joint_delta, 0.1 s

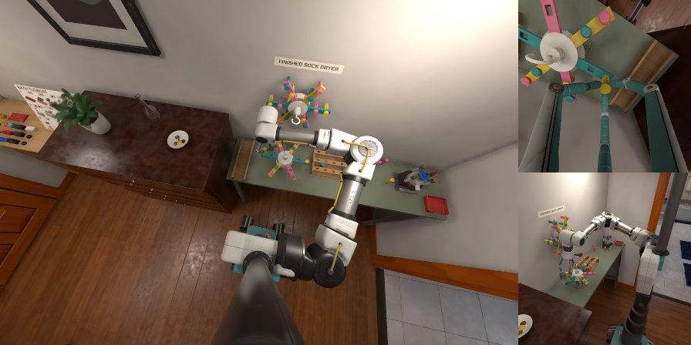R joints 106 16 -99 106 97 -81 1, 533 74 994, 7 1 -100, 3 100 1, 17, tips 0 -13 198, 13 8 199, -14 9 199. Torso joints 354. Base. Camera 64 9 1853, 35 8 -93, 21 -98 0

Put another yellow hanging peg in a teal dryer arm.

R495499498501490509494486t500517494i477486490m523486490 B500500500
